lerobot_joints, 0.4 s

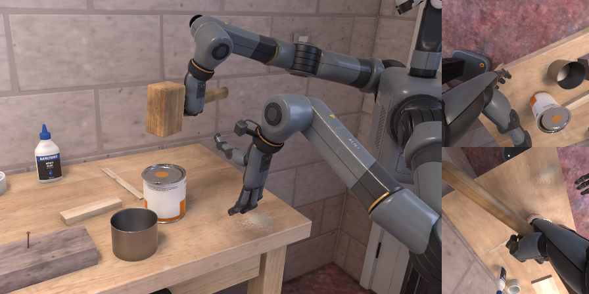R joints 104 4 -56 33 -121 92 67, 666 126 255, 86 -27 -43, -39 20 -90, 0, tips 37 63 103, 25 42 64, 6 40 65, -13 38 59. L joints -8 66 21 143 78 -87 -168, 481 299 164, 80 -46 -40, 34 -20 92, 96, tips 17 36 107, 32 -130 107, 6 -131 108, -20 -126 107. Torso joints 631. Camera 309 1091 551, 21 -91 -37, -97 -24 5
{"right_j1.pos": 104.4, "right_j2.pos": 3.9, "right_j3.pos": -56.2, "right_j4.pos": 33.4, "right_j5.pos": -120.6, "right_j6.pos": 91.6, "right_j7.pos": 67.3, "right_grip.pos": 0, "right_thumb_x.pos": 37.4, "right_thumb_y.pos": 63.4, "right_thumb_z.pos": 102.9, "right_index_x.pos": 24.7, "right_index_y.pos": 42.0, "right_index_z.pos": 64.1, "right_middle_x.pos": 5.6, "right_middle_y.pos": 40.3, "right_middle_z.pos": 64.8, "right_ring_x.pos": -13.1, "right_ring_y.pos": 37.9, "right_ring_z.pos": 59.1, "left_j1.pos": -8.0, "left_j2.pos": 66.0, "left_j3.pos": 21.0, "left_j4.pos": 142.7, "left_j5.pos": 78.1, "left_j6.pos": -87.1, "left_j7.pos": -168.2, "left_grip.pos": 100, "left_thumb_x.pos": 16.9, "left_thumb_y.pos": 36.3, "left_thumb_z.pos": 106.6, "left_index_x.pos": 31.8, "left_index_y.pos": -129.7, "left_index_z.pos": 106.6, "left_middle_x.pos": 5.6, "left_middle_y.pos": -130.9, "left_middle_z.pos": 107.8, "left_ring_x.pos": -20.0, "left_ring_y.pos": -125.9, "left_ring_z.pos": 107.1, "t1.pos": 630.9}

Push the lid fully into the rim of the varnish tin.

{"right_j1.pos": 98.3, "right_j2.pos": 12.4, "right_j3.pos": -52.0, "right_j4.pos": 44.4, "right_j5.pos": -120.4, "right_j6.pos": 98.1, "right_j7.pos": 75.4, "right_grip.pos": 0, "right_thumb_x.pos": 35.4, "right_thumb_y.pos": 70.4, "right_thumb_z.pos": 96.9, "right_index_x.pos": 24.7, "right_index_y.pos": 45.4, "right_index_z.pos": 59.7, "right_middle_x.pos": 5.6, "right_middle_y.pos": 40.8, "right_middle_z.pos": 64.7, "right_ring_x.pos": -13.1, "right_ring_y.pos": 37.9, "right_ring_z.pos": 58.1, "left_j1.pos": -2.4, "left_j2.pos": 67.7, "left_j3.pos": 19.7, "left_j4.pos": 140.6, "left_j5.pos": 79.4, "left_j6.pos": -88.0, "left_j7.pos": -154.3, "left_grip.pos": 100, "left_thumb_x.pos": 17.0, "left_thumb_y.pos": 21.0, "left_thumb_z.pos": 118.4, "left_index_x.pos": 30.6, "left_index_y.pos": -116.4, "left_index_z.pos": 117.7, "left_middle_x.pos": 5.6, "left_middle_y.pos": -118.6, "left_middle_z.pos": 117.8, "left_ring_x.pos": -19.7, "left_ring_y.pos": -119.4, "left_ring_z.pos": 113.7, "t1.pos": 631.7}
